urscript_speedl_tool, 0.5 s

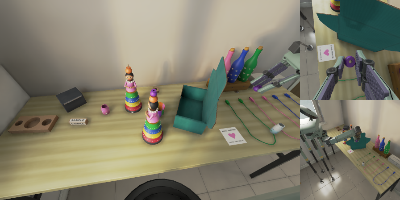R 398 271 355, -46 88 14, 3 -14 99, 23. Base. Camera 547, 0 69 72, 100 0 0

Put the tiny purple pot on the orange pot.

speedl(in_tool([0.228, 0.046, -0.033, -0.12, 0.00, 0.20]), a=5)
rq_move(227)
set_base([0.000, 0.000, 0.000])
